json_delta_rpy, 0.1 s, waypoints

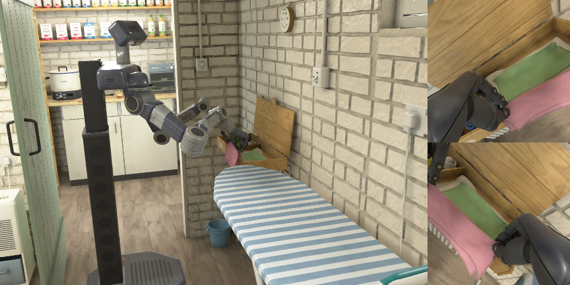R 542 -94 88, 4 8 -100, 97 23 6, 0, tips 17 48 122, 17 60 128, 5 39 118, -10 43 56, -22 42 50. L 553 106 87, 6 -10 -99, -100 0 -6, 0, tips 20 -32 123, 23 -46 124, 6 -42 123, -10 -43 56, -22 -42 51. Base. Camera -1 -1913 651, 22 94 -26, 97 -23 -3

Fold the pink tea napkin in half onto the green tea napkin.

{"right": {"position": {"x": 54.7, "y": 0.0, "z": -5.0}, "rotation": {"roll": -0.1, "pitch": -3.1, "yaw": 0.0}, "thumb": {"thumb_x": 1.7, "thumb_y": 18.6, "thumb_z": -10.1}, "index": {"index_x": 2.5, "index_y": -24.0, "index_z": -8.6}, "middle": {"middle_x": 0.0, "middle_y": 0.6, "middle_z": 0.1}, "ring": {"ring_x": -0.3, "ring_y": -0.7, "ring_z": 0.7}, "little": {"little_x": 0.8, "little_y": 0.1, "little_z": 0.6}}, "left": {"position": {"x": 55.3, "y": -0.4, "z": -5.4}, "rotation": {"roll": 0.0, "pitch": -3.5, "yaw": -0.1}, "thumb": {"thumb_x": -2.6, "thumb_y": -23.3, "thumb_z": -9.3}, "index": {"index_x": -4.6, "index_y": 12.3, "index_z": -6.1}, "middle": {"middle_x": -1.6, "middle_y": 8.0, "middle_z": -5.4}, "ring": {"ring_x": 0.1, "ring_y": 0.4, "ring_z": 0.0}, "little": {"little_x": 0.7, "little_y": 1.1, "little_z": 1.1}}, "base": {"forward": 0.0, "left": 0.3, "turn_left": 0.0}}
